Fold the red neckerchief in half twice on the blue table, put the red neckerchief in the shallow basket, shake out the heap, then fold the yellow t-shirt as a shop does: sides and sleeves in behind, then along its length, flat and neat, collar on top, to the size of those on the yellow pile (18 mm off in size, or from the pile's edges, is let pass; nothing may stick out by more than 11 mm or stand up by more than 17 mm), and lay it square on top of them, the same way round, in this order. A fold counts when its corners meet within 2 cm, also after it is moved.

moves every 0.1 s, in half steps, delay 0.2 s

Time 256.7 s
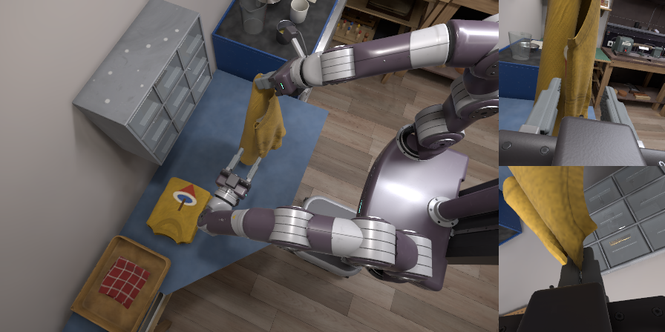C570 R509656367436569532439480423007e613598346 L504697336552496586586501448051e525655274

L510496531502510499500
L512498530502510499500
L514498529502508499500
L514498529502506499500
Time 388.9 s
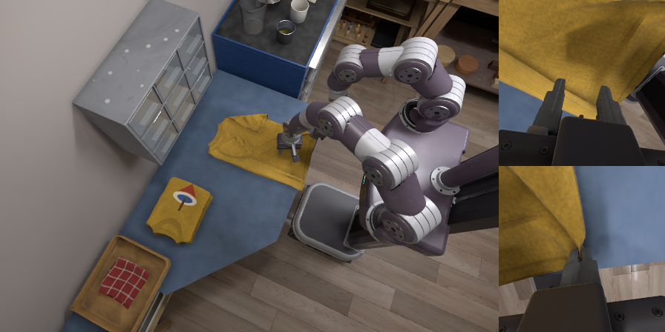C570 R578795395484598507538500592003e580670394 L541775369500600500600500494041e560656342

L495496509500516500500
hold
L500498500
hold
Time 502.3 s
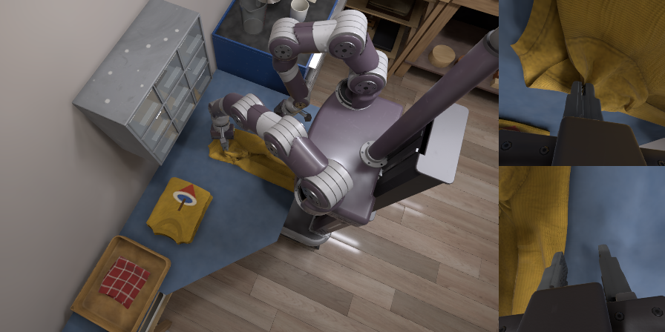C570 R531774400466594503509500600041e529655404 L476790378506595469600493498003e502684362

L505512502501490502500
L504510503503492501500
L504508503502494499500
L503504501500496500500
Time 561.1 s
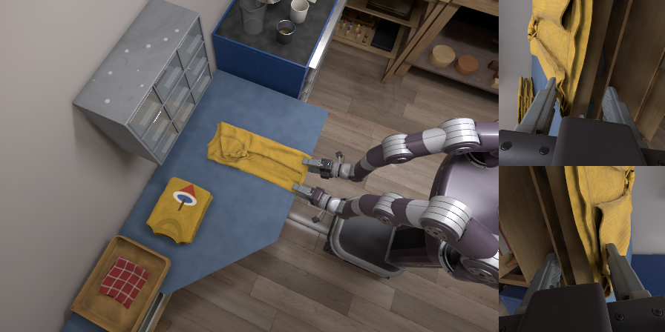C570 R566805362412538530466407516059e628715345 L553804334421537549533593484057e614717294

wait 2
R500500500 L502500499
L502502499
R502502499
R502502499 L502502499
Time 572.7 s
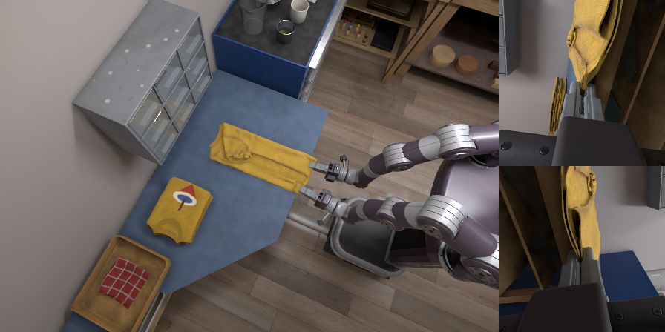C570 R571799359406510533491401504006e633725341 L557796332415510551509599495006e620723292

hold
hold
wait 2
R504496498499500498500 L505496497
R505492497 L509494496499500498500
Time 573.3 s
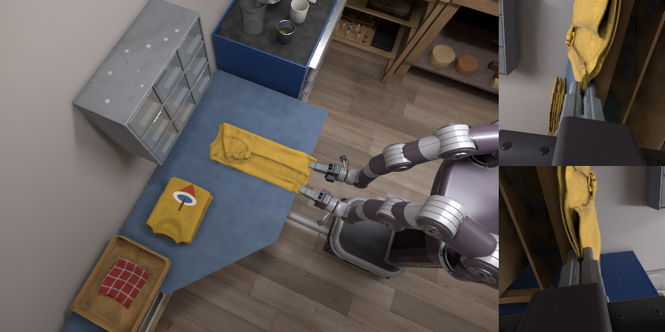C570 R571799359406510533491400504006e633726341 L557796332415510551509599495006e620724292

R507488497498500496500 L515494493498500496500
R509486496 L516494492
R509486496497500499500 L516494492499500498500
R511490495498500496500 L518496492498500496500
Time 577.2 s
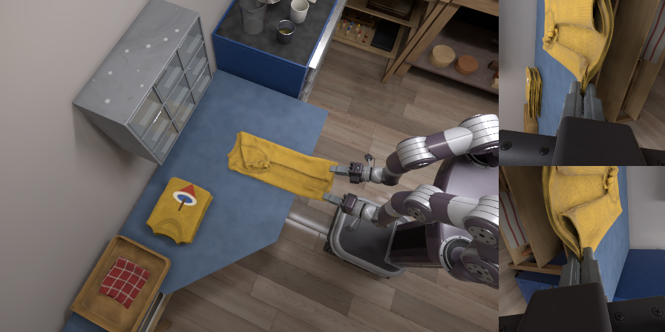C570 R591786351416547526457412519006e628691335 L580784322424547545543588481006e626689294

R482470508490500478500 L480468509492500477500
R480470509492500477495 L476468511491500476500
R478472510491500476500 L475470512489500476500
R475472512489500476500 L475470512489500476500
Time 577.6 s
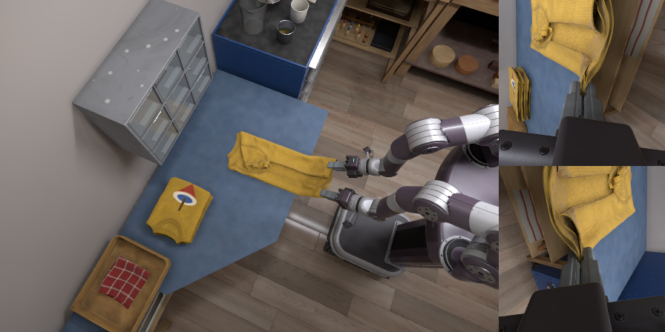C570 R587779352425562521443422525005e628675340 L575778324433562541558578475006e623674292

R476474511489500476500 L474472510489500476495
R476476511489500476500 L475474512489500476500
R476480511489500476500 L475478512491500476500
R476482511490500474500 L475480512490500474500
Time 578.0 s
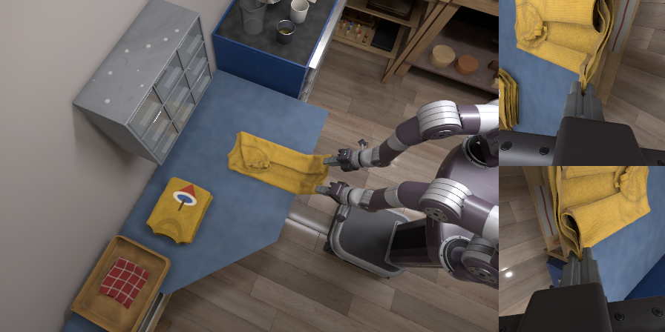C570 R580774355439578515429437531005e629662346 L569771327447578535572562469004e620664290

R476482511489500472500e504482509 L474482510487500473500e457468516
R475482512487500471500e497480521 L469482510487500473500e468486508
R474482514487500471500 L470484512487500471500
R474484510487500471500 L473482513488500470500
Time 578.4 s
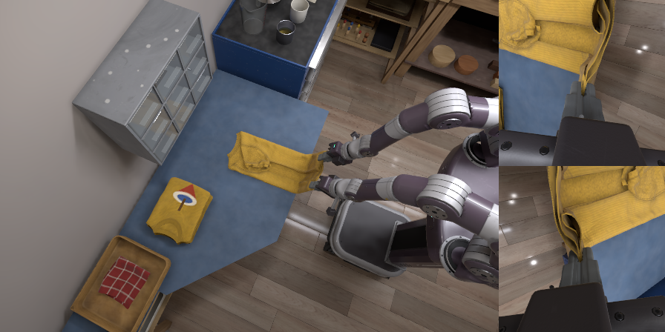C570 R575770357454588509419454535005e630656350 L563768329462588528581546464004e614658291

R476484509487500471500 L475482514488500470500
R477486513489502472500 L475484512487500473500
R479488512490502474500 L476486509488500475500
R482490508490500478500 L477488508492500477500
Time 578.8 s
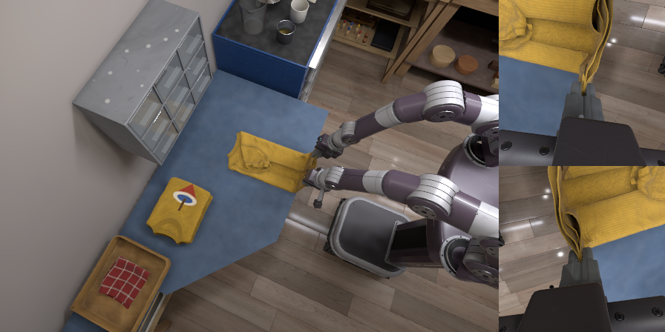C570 R568767360476597499411478539005e627657354 L555765332484597518589522461004e608661292

R485492507492500482500 L484492508493500481500
R489492505493500485500 L487494506493500485500
R495494503496500491500 L493496503496500491500
hold
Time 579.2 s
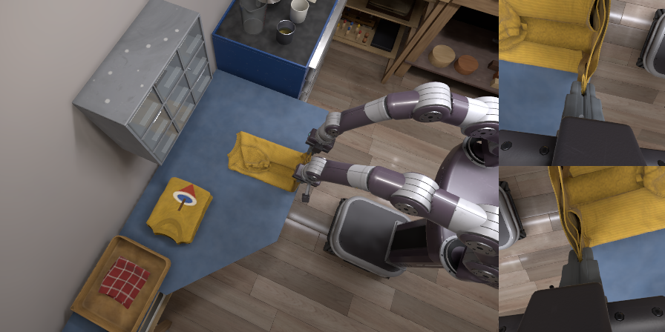C570 R565766361488599494409492540005e624663357 L551763334497599513591508460004e602667295

hold
hold
hold
hold
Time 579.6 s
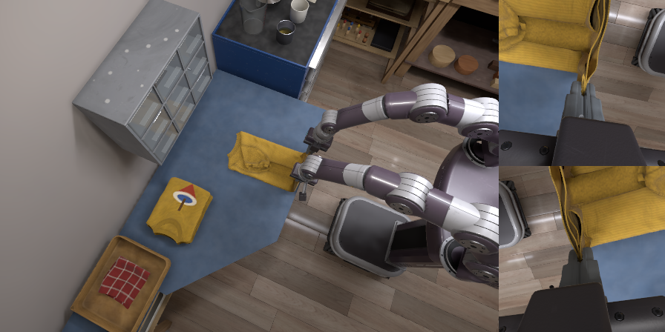C570 R565766361489599493409493540005e624664357 L551763334498599513591507460004e601667295

hold
L504498498
R506498499 L505496497 B501500500
R508498498 L508496498 B503500500
R510498498 L510498498 B504501500
R511500495 L512500497 B505501500
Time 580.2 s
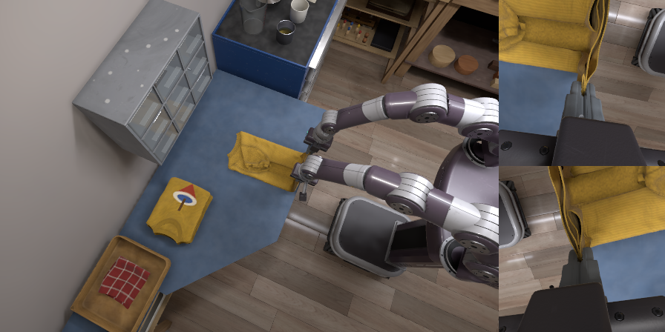C570 R565766361489599493409492540005e624663357 L552763334498599513591507460004e601667295

R515498493 L515500493 B507501500
R517496494 L519496493 B508501500
R522498494 L520498495 B509501500
R521498493 L522498494 B510501500
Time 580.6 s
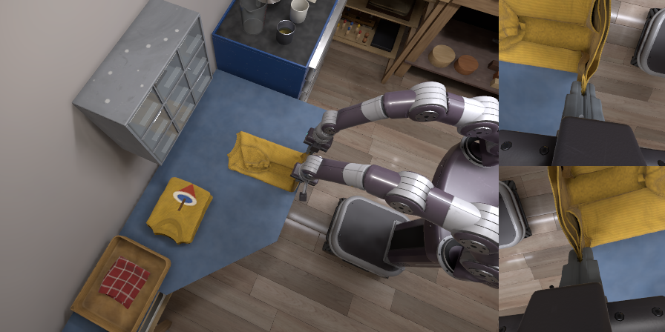C570 R565766361489599494409492540005e622661357 L551763334498599513591507460004e600665295

R523498492499500498500 L524498491 B511501500
R525498493 L524498491 B512501500
R529498491 L526498490 B513502500
R529498491 L529498491 B514502500
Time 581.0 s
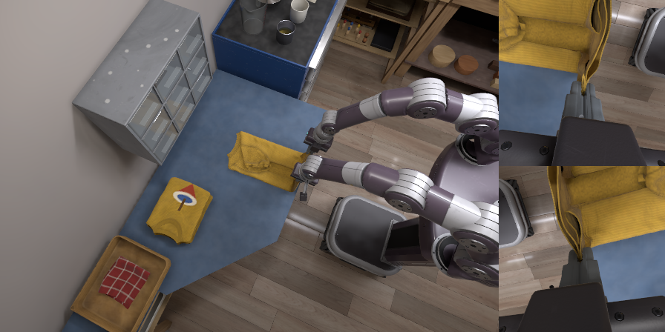C570 R565766361489599493409493540005e619658358 L552763334497599513591508460004e598662296

R530500488 L531498490 B514502500
R530498488 L531498490 B515501500
R533498489 L533498489 B516502500
R535498490 L533498489 B516502500
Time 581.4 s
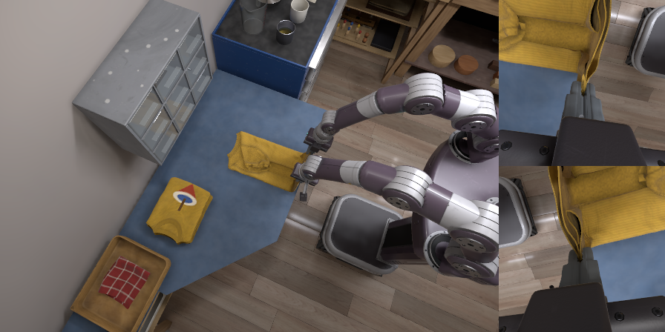C570 R565766361489599493409493540005e615654359 L552763334498599513591508460004e595659297

R533498489 L533498489 B516502500
R533498487 L534496488 B517502500
R534498488 L534498488 B517502500
R533498489 L533500489 B517502500
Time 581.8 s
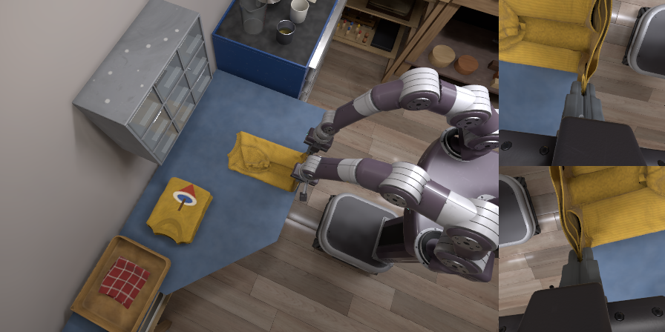C570 R565766361489599493409493540005e610651360 L552763334497599513591508460004e592655298

R534500488 L534498488 B517502500
R533498489 L536498488 B516502500
R533498489 L533498489 B516502500
R534498488 L533498489 B516502500
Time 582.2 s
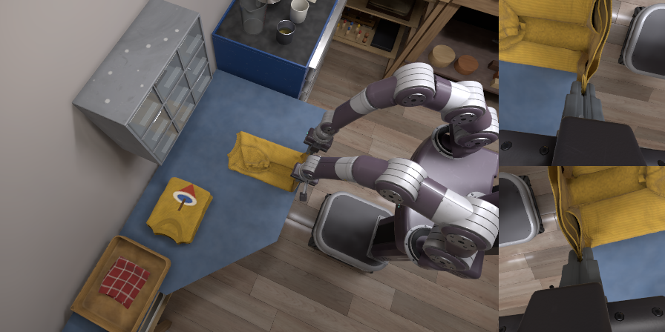C570 R565766361489599493409493540005e605648361 L552763334497599513591508460004e588652299

R533498489 L531498490 B515502500
R529498491 L531500490 B514502500
R528498489 L529498491 B514502500
R528500489 L527496492 B514501500
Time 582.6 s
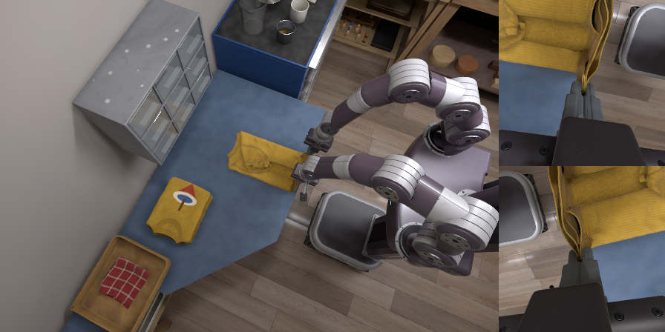C570 R565766361489599493409493540005e601645362 L552763334498599513591507460004e585650300

R524498491 L527498492 B513501500
R523498494 L523498494 B511501500
R523498494 L521498493 B510501500
R521498493 L521498493 B509501500
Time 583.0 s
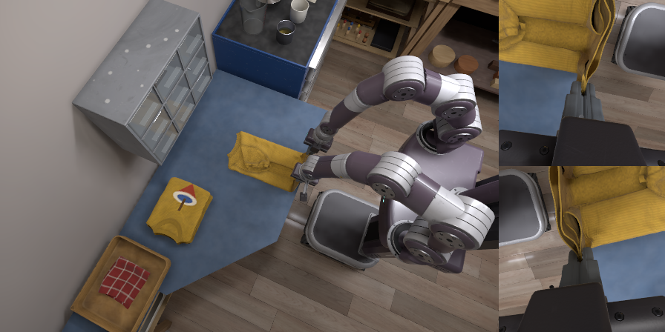C570 R565766361489599493409493540005e597644363 L552763334498599513591507460004e583648302

R517498494 L517498494 B508501500
R515500495 L514498496 B507501500
R514500496 L514500496 B506501500
R510498498 L512500497 B504501500
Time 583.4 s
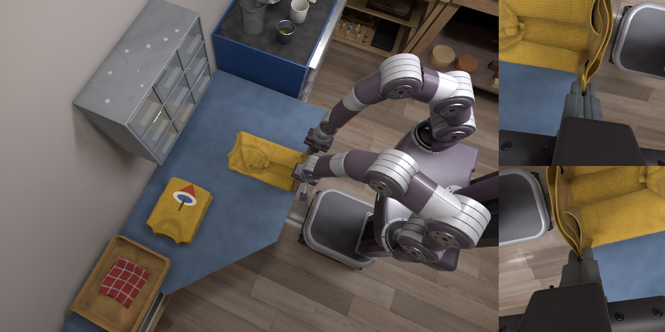C570 R565766361489599493409493540005e595643363 L552763334498599513591507460004e581647302

R508498498 L507498497 B503500500
hold
hold
hold
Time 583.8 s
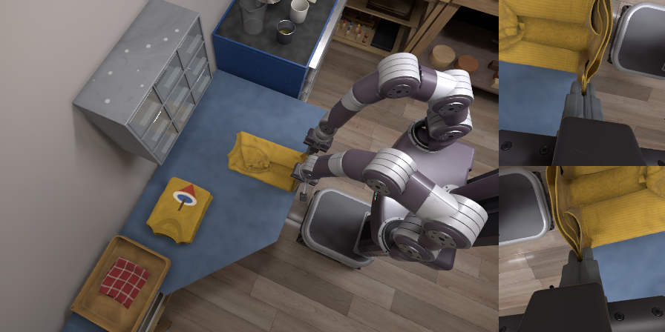C570 R565766361489599493409493540005e595643364 L552763334498599513591507460004e580647302

L502498499
hold
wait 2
B504500500
B514501500
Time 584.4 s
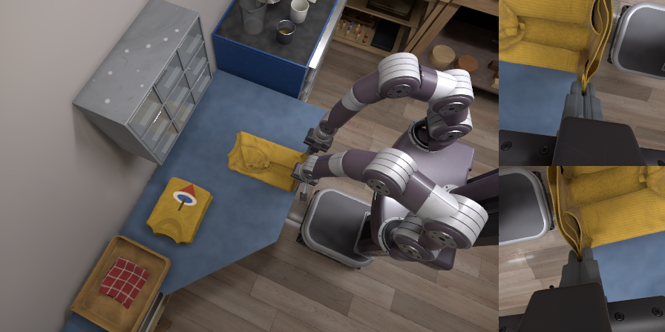C570 R565766361490599493409493540005e595643364 L552763334498599513591507460004e580647302

B527501500
B540502500
B550503500
B555503501
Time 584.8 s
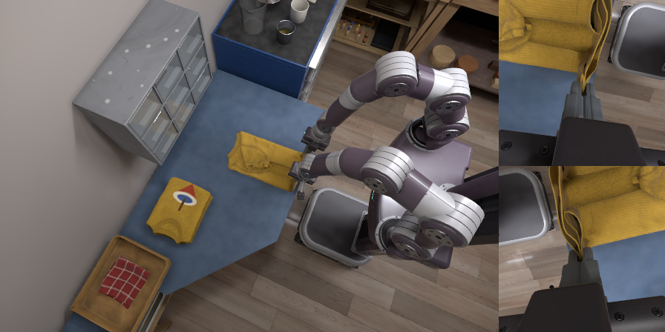C570 R556765365489599494409492540005e585643368 L543763337497599513591508460004e570647307

B556502501
B554502500
B548502500
B539502500
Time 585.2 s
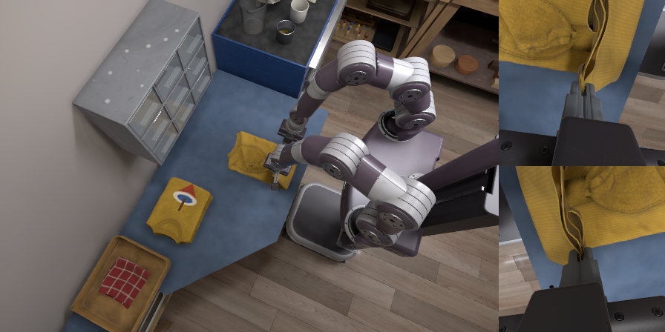C570 R532766375490599493409493540005e562643377 L519763347498599513591507460004e548647315

B528502500
B515501500
hold
hold
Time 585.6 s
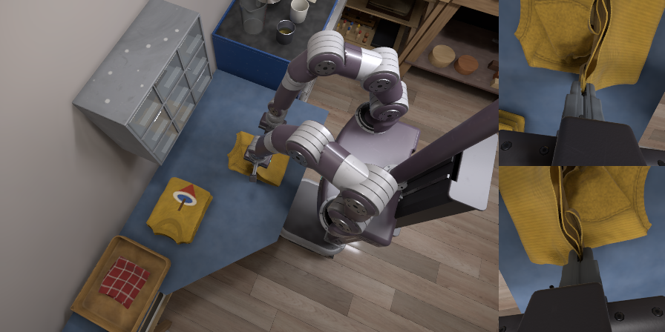C570 R520766379490599493409493540005e551643381 L507763352498599513591507460004e536646320

hold
hold
hold
hold
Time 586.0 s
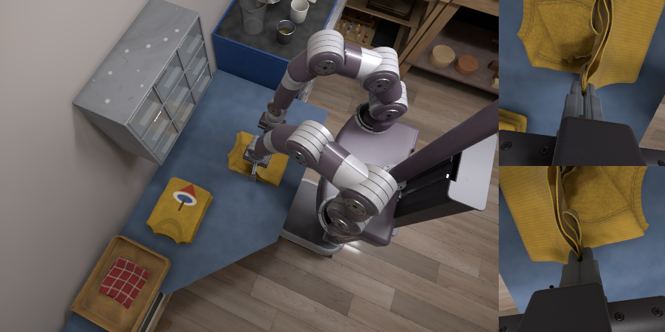C570 R522765379489599493409493540005e551643381 L509763351497599513591508460004e536647320

hold
hold
hold
hold
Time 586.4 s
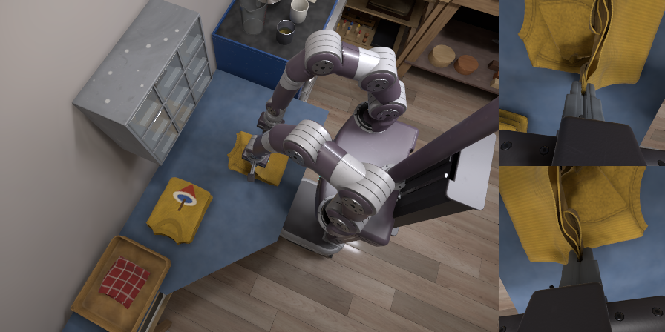C570 R521766379490599493409493540005e551643381 L508763351498599513591507460004e536647320

hold
R493498503498500496500 L491498504498500496500
R484498508497498495500 L482498508497498493500
R476500511497498493500 L474502510496498491500
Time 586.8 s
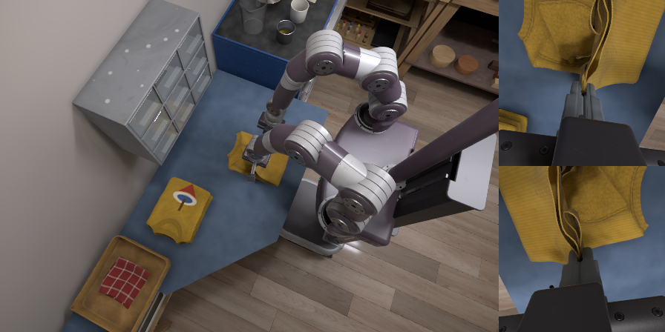C570 R520766379490599493409494540005e550643382 L507763352499599513592506460004e536647320

R472500511496498491500 L470502512496498491500
R475498512496498491500 L471500513497498493500
R475500512496498491500 L471502513497498493500
R475508512497500493500 L473510513497500493500
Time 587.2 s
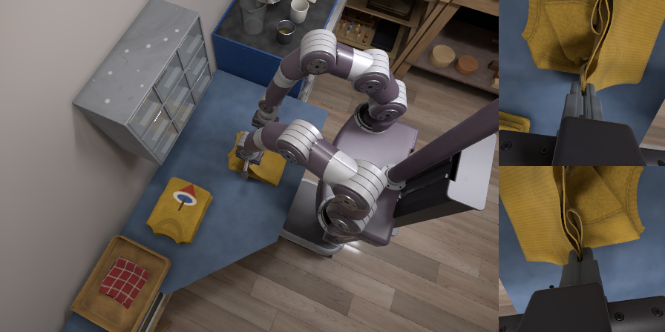C570 R515766381496599490408500539005e546646384 L501763354505599510592499461004e530651323

R473516513497500493500 L473520513497500493500
R473526513497500495500 L472530511497500495500
R475536512497500495500 L472538511497500495500
R476540511498500496500 L476542511498500496500
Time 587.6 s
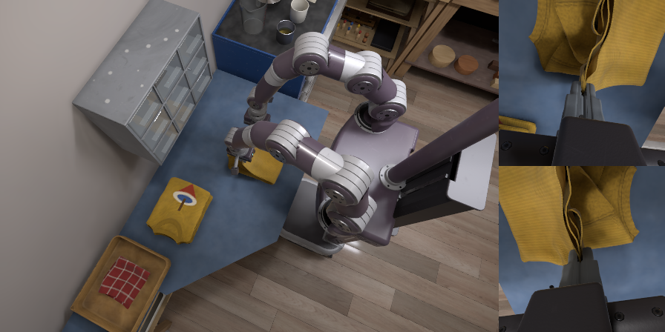C570 R508769385503599487408508538005e542653387 L494768357511599507592492462004e524658326

R479536507499500498500 L480540509499500498500
R483534506 L484538508
R485532507500500500500 L485534507
R487532506 L487534506
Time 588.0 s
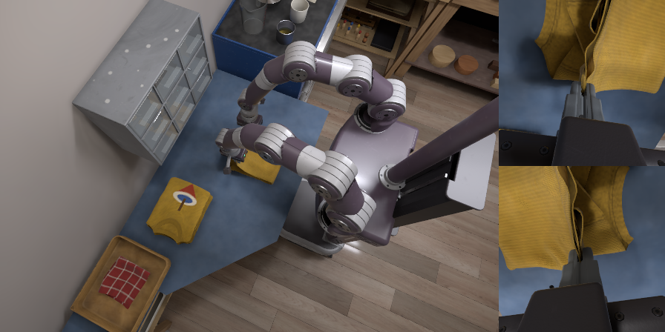C570 R503777386506599486408510538005e538663389 L489776359514599505592489462004e518668329

R489532505 L487534506
R489532505 L490534502
R491528504 L490528502
R495522503 L495522503
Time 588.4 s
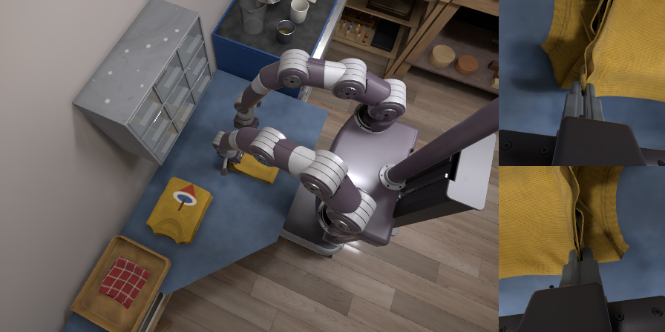C570 R500785388506599486408511538005e535671390 L486784361513599505592490462004e516676330

R498516501 L498516501
R500506500 L500508500
hold
hold
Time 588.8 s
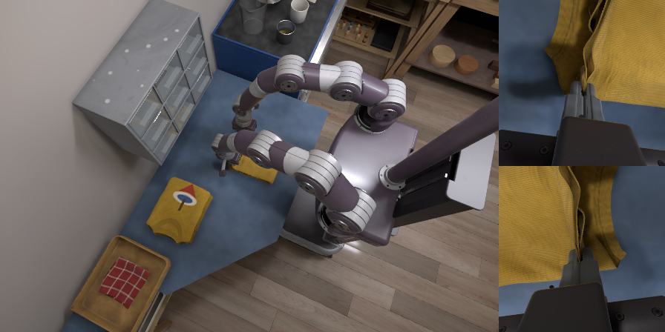C570 R499789388506599486408510538005e535675390 L485789361513599506592490462004e515680331

L502498499
hold
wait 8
R502504499499500498500 L500504500498500496500
R500510500499500494500 L500510500497500495500
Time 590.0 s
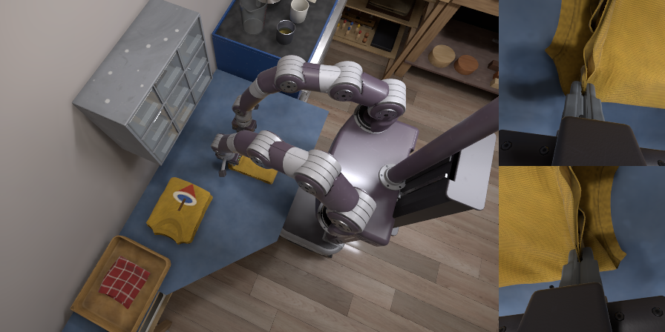C570 R499789388505599486408510538005e535675390 L485789361513599506592490462004e515680331

R498514501498500492500 L498514501497500493500
R500516500498500492500 L496514502497500493500
R500518500497500493500 L498516501497500493500
R500516500497500493500 L500514500496500495500
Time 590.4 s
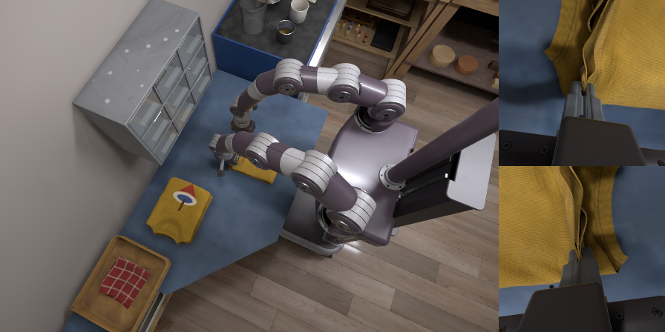C570 R498793388511598485409516538005e534680390 L484792362518598503591484462004e513686331

R502512499499500494500 L500512500496500495500
R503510501500500496500 L500508500e490516507
L500506500499500498500
L502502499
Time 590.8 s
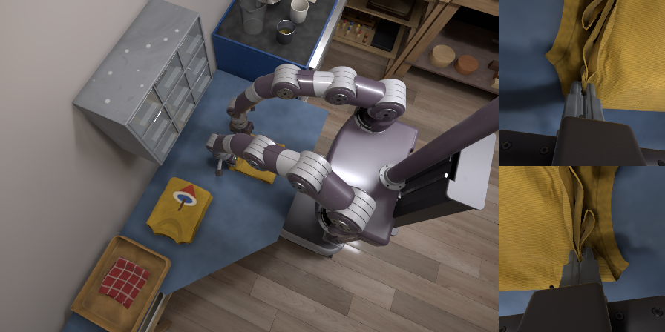C570 R498796389515598484410520538005e533686390 L483795362522598501591480463005e511691332

R504500498
hold
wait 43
R500502500503500507510 L500500500502500508510
R498502501509500515500 L498500501506500517500
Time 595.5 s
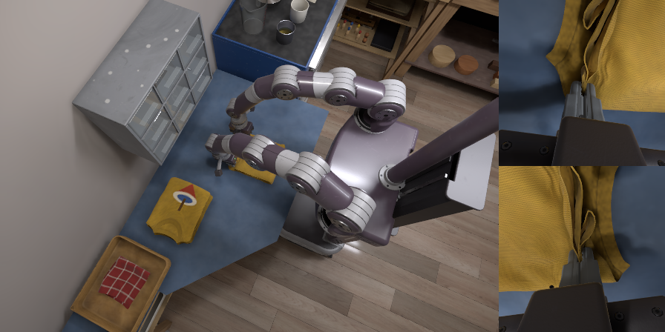C570 R498796388515598484410520538005e533686390 L483795362522598500590480463005e511691333

R498500501512500521500 L498498501508500523500
R496496502512498521508 L496496502506500523509
R495496503511498519500 L495498503505500520500
R493498503509500515510 L493498503504500518509
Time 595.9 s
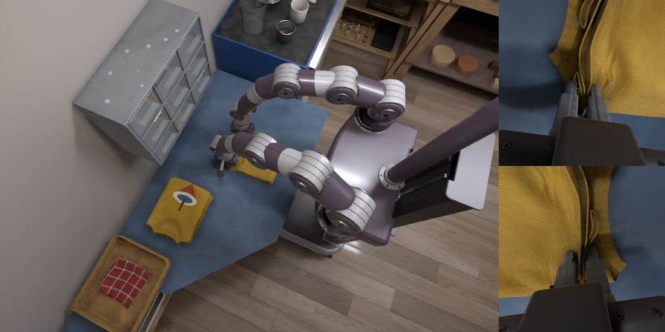C570 R497796389504599490408508539023e534680389 L483796362510599505592493462023e514685332

R490496502508500512500 L491498504503500516500
R490496502507500510514 L493498503503502512508
R489496505504500509500 L491496504502500508500
R489498505503500505512 L492498502500500504506
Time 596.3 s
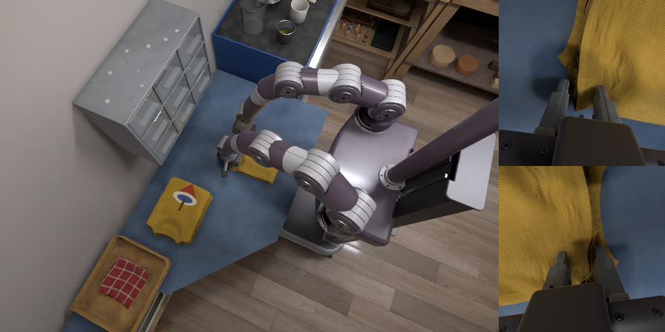C570 R495796390493600497408495538045e534678387 L481796363497600507592506462040e516683333

R487498506 L495498503501500502500
R489498505 L496498502
hold
hold
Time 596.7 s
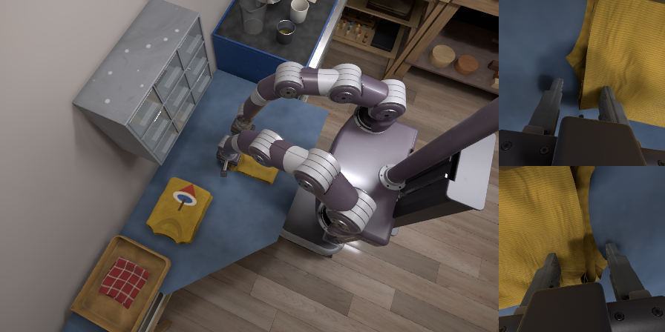C570 R493796391490600498408492538059e534679387 L479795364494600508592508462047e516683333

L500498500501500502500
hold
L502498499
hold
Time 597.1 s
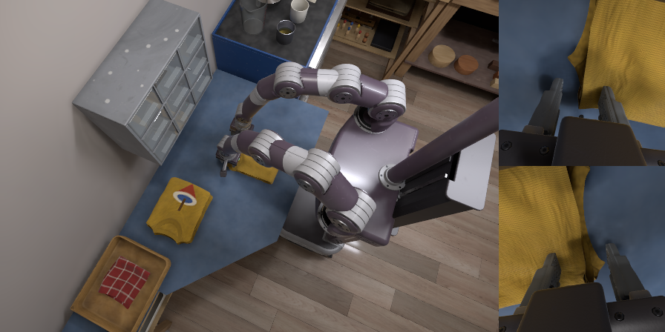C570 R492796391490600498408492538059e534679387 L478795364494599508592509462047e516683333

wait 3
L502498499500500500503
R502498499
R504498498501500502503 L504498498500500500505
L505498497
R505498497500500500500 L507498497500500500504
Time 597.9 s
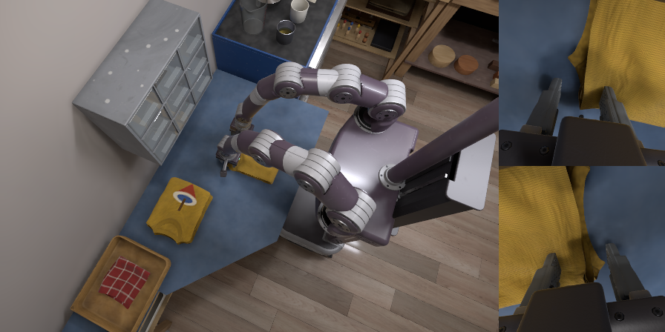C570 R492796391490600499408492538059e534679387 L479795364494599508592509462053e516683333

L507498497
R505498497500500500503 L507498497
R505498497
L504498498
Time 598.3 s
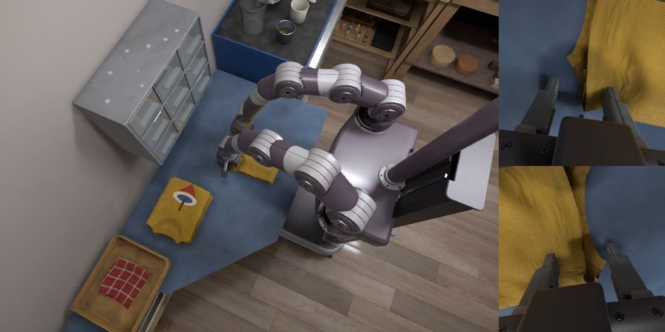C570 R493796391490599499408491538065e534678387 L480795363494599508592509462056e516682333

hold
hold
hold
hold
